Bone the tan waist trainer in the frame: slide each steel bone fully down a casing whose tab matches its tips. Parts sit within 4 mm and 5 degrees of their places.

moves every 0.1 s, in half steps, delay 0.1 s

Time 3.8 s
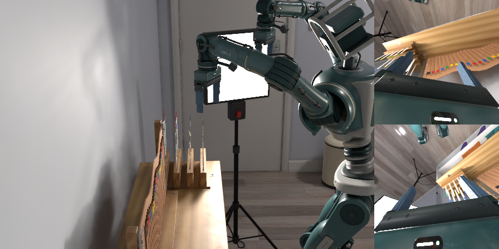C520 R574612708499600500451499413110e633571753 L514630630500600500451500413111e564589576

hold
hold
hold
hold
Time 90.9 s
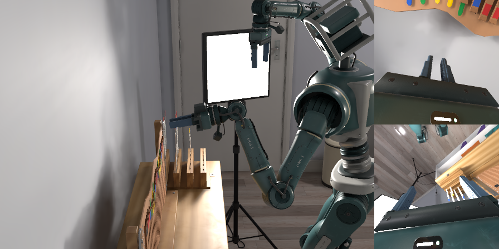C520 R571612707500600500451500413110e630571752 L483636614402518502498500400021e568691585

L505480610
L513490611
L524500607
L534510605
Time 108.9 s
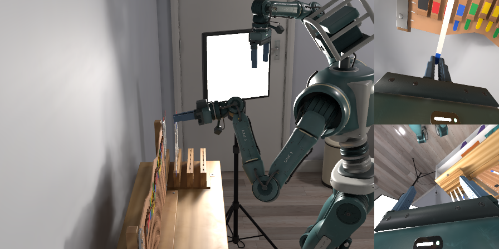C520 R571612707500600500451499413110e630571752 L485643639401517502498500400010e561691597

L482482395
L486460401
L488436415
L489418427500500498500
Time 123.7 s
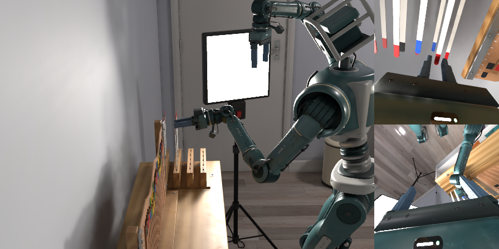C520 R571612707500600500451500413110e630571752 L484671701402517502498500400025e568696641

hold
L500500500500500500475
hold
hold
hold
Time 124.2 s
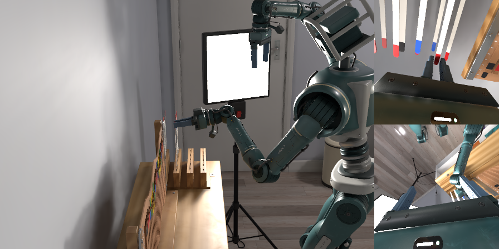C520 R571612707500600500451500413110e630571752 L484671701402517502498500400012e568696641

hold
hold
L500492500
L500480500
L502456500
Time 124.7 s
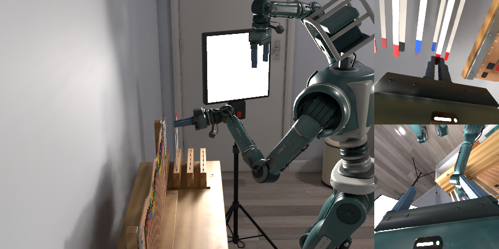C520 R571612707500600500451500413110e630571752 L484670701402517502498500400010e568696641

L502428500
L500408500e469466529
L500402500e465458533
L502410490e469462527
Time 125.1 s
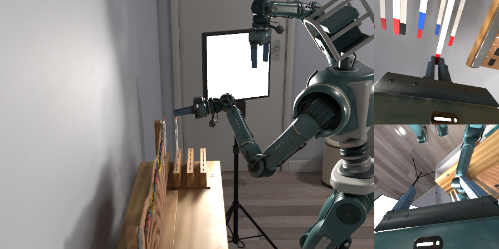C520 R571612707500600500451500413110e630571752 L484656701401517502498500400010e563692646

L505424476
L506448454
L509470426
L506488406
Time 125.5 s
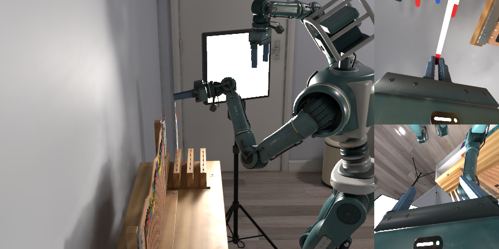C520 R571612707500600500451500413110e630571752 L485640696402517502498500400010e558686649

L500496398
L492498398e495518432
L484494397e491510430
L480476407
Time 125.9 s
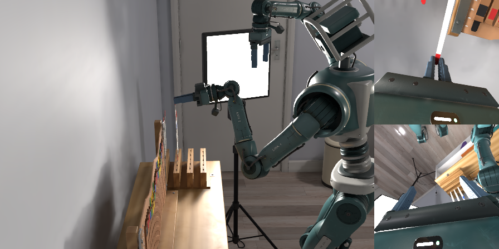C520 R571612707500600500451499413110e630571752 L485638675402517502498500400010e557690636

L483454421
L488430441500500500500
L492410458
L493400470
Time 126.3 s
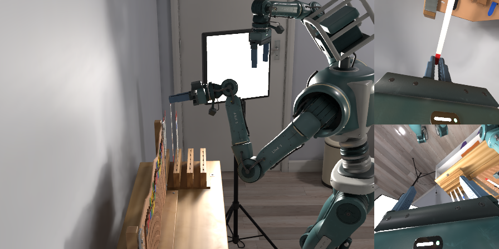C520 R571612707500600500451500413110e630571752 L482629657402517503497500400010e552687628

L493400476
L491410480
L489426484
L479448485
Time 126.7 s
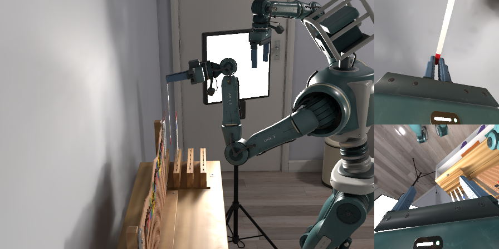C520 R571612707500600500451500413110e630571752 L480608652402517502498500400010e541670632

L467474487
L462492488
L470500493
L484500497
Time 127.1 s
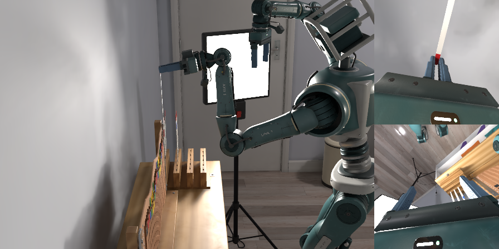C520 R571612707500600500451500413110e630571752 L473601649402517502498500400010e537663632

L494500500
hold
hold
L500510502500502502509
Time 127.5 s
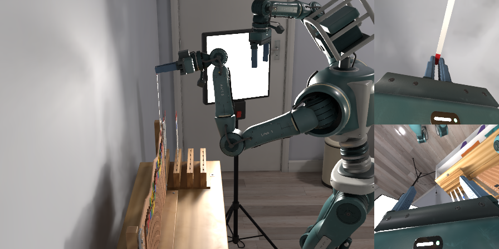C520 R571612707500600500451500413110e630571752 L471601648402518502498500400010e537663632

L500518502
L500524502e508522488
L500528500e509520486
L500542500500500500509
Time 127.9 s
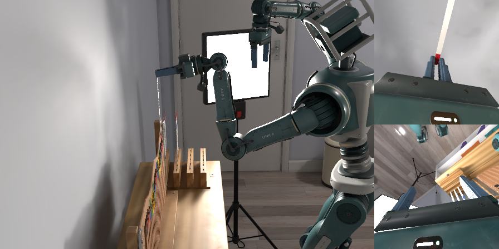C520 R571612707500600500451500413110e630571752 L471605649401517503497500400011e538666630

L502560500
L502584500
L504602500500498498500
L504608498
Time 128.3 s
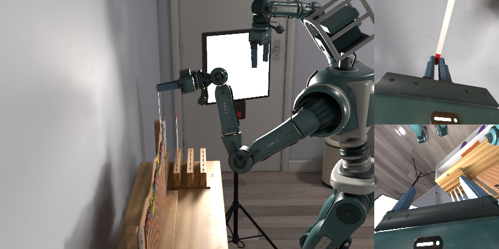C520 R571612707500600500451500413110e630571752 L472620649401517503497500400011e544677627

L504610500
L504608500
L504604500
L504590500
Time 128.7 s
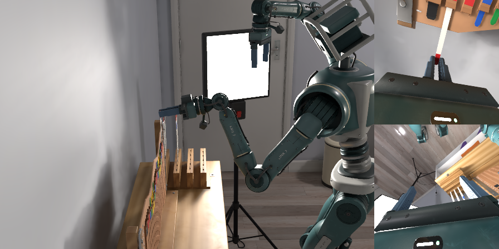C520 R571612707500600500451500413110e630571752 L473643649402517503497500400011e558693621

L502572500e547530476
L502554500
L502538500
L502528500
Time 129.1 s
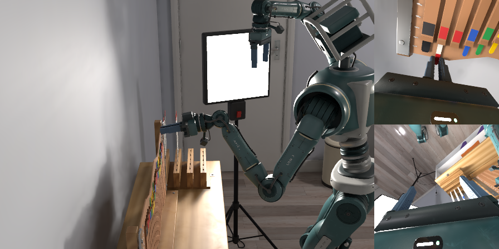C520 R571612707500600500451500413110e630571752 L473658649402517503497500400011e569701616

L502524500
L500524500
L500524500
L498514500
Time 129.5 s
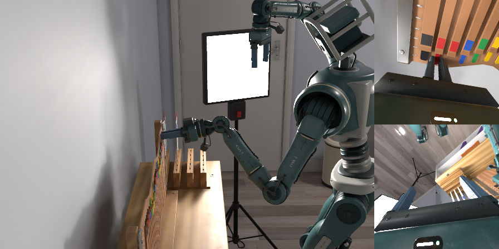C520 R571612707500600500451500413110e630571752 L474663649402517503497500400011e573702615

hold
hold
hold
L514500501500500500510
L528494499
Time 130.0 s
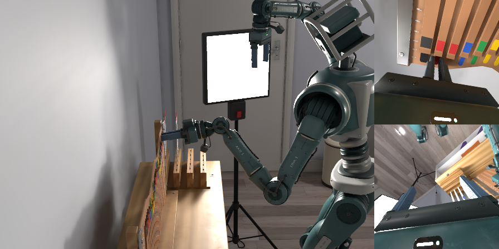C520 R571612707500600500451500413110e630571752 L474663648402517503497500400011e574703615

L546482502
L552470508
L543448522
L529426535
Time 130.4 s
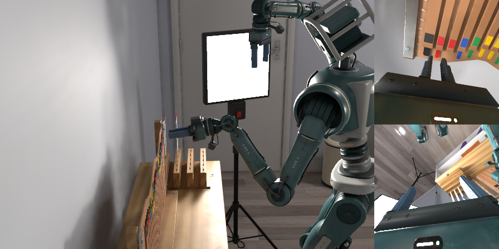C520 R571612707500600500451500413110e630571752 L482660649401517503497500400021e577704615

L516412547
L512406555e425450571
L509406560
L509412564
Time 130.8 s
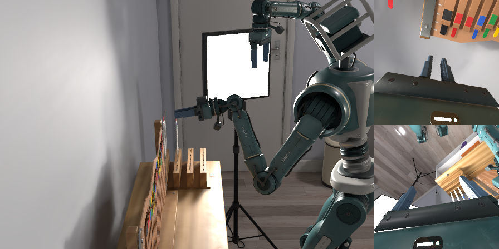C520 R571612707500600500451500413110e630571752 L487642659401517503497500400021e565697628

L513426575
L514446585
L514480589
L514516591
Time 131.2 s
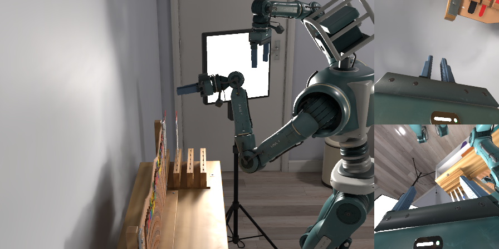C520 R571612707500600500451500413110e630571752 L489626675401517502498500400021e556685645

L512552585
L511574575500500500500e536528503
L509588562e536534492
L508596554e538536490
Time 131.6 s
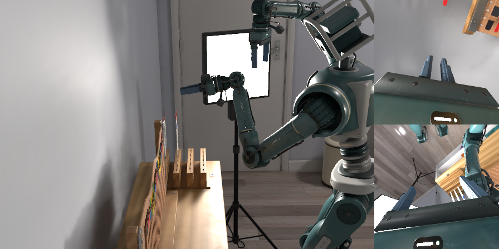C520 R571612707500600500451500413110e630571752 L492635693401517502498500400021e561687651

L506598550e537534488
L506598548e535528487
L506598544e532524489
L504594540e526520493
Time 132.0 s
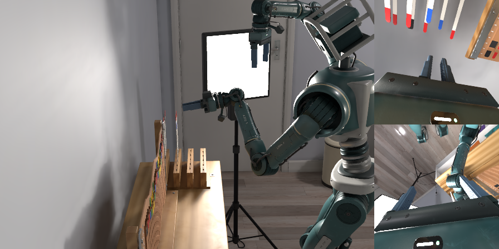C520 R571612707500600500451500413110e630571752 L493656704401517502498500400021e569694649

L497580534
L489562526
L473538517500500500500
L462516508
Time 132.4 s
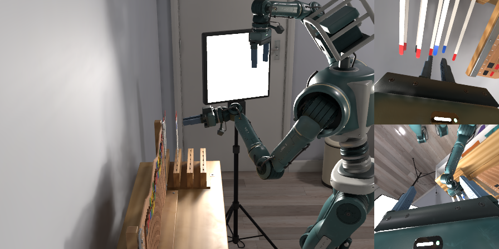C520 R571612707500600500451500413110e630571752 L493673711401517502498500400021e573697648

L464504502
L474502499
hold
L496498500
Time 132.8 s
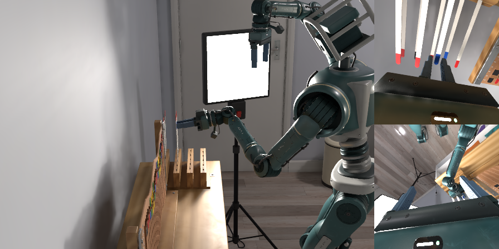C520 R571612707500600500451500413110e630571752 L486676713401517502498500400021e570695649

hold
hold
L500500500500500500479
hold
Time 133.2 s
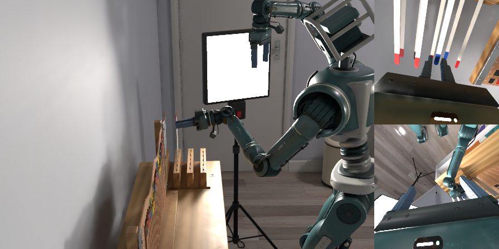C520 R571612707500600500451500413110e630571752 L485676712401517502498500400020e570694649

hold
hold
L500498500
L502486500
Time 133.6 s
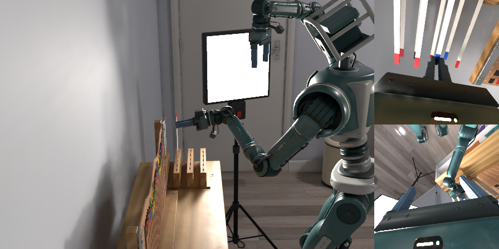C520 R571612707500600500451500413110e630571752 L485676712401517502498500400010e570694649

L502466500
L500438500
L500414500
L500398498e471462529
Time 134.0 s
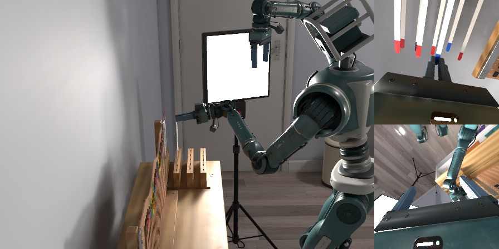C520 R571612707500600500451500413110e630571752 L485666712401517502498500400010e569693651

L500400496e469460527
L501418480
L502438458
L503464430
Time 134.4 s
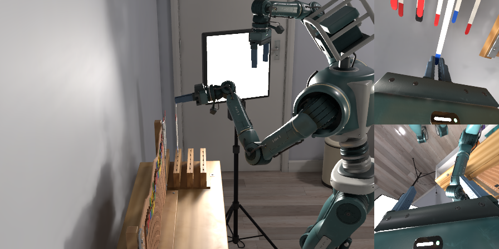C520 R571612707500600500451500413110e630571752 L486647710402517502498500400010e563686656

L504484406
L504496394
L503498390e497530430
L501500388e497526424
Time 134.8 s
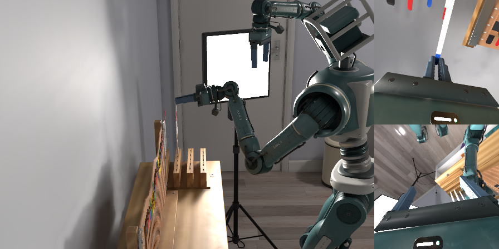C520 R571612707500600500451500413110e630571752 L487643689401517502498500400010e562690647

L497502390
L495502390
L493500390
L493500390
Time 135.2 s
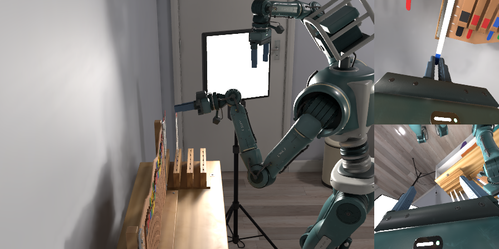C520 R571612707500600500451499413110e630571752 L486643665401517502498500400010e563695631

L493500390
L493500390500500500500e509506418
L491500390e513502418
L491500390
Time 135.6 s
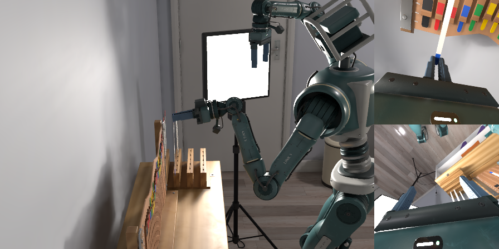C520 R571612707500600500451499413110e630571752 L484643641401517502497500400010e565698614

L491498392
L489500391
L489500389
L489496389
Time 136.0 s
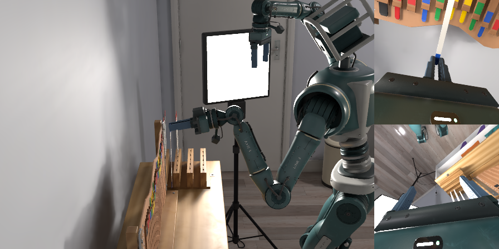C520 R571612707500600500451499413110e630571752 L482643617402517503497500400010e570697599

L489488391
L490470400
L492448412
L493426424
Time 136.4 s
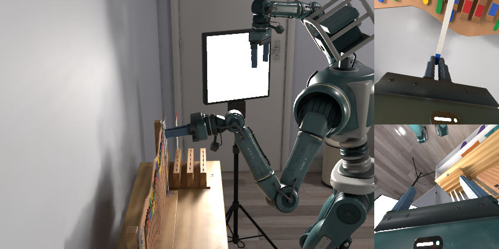C520 R571612707500600500451500413110e630571752 L480638595402517502498500400010e572694587

L493412434
L493408440
L492412444
L492422450
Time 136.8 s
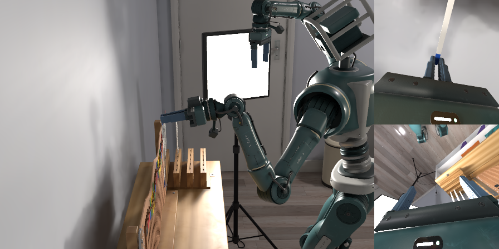C520 R571612707500600500451500413110e630571752 L478620580402518502498500400010e563681577

L486438457
L473462469
L461482480
L464496491
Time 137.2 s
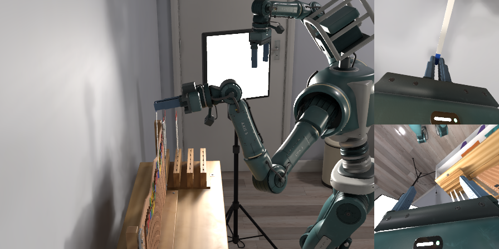C520 R571612707500600500451500413110e630571752 L473608572402518502498500400010e559668570

L476500495
L488500498
hold
hold
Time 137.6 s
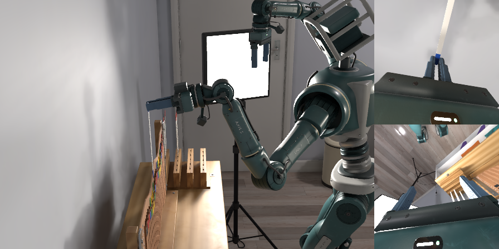C520 R571612707500600500451500413110e630571752 L469608571402518502498500400010e558665569

L500500500
L500502500500500502509
L500508500
L498516500
L498524500
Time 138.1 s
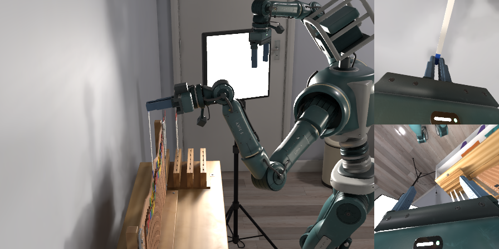C520 R571612707500600500451500413110e630571752 L469609571402518502498500400011e558666570

L500528500500500500509
L502538500
L502554500
L502576500
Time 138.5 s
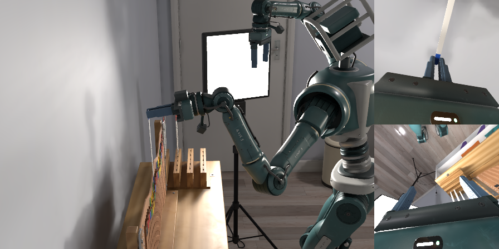C520 R571612707500600500451500413110e630571752 L469615571402517502498500400011e559671572

L504594502
L506604502500500498500
L506602500
L504602500
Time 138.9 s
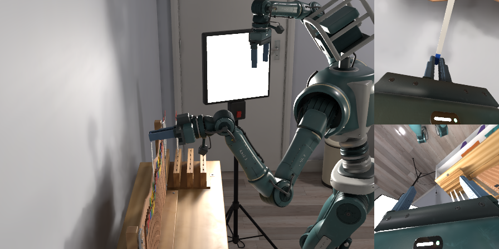C520 R571612707500600500451500413110e630571752 L470634571402518502498500400011e567685579

L502594500
L502580500
L502564500
L502546500
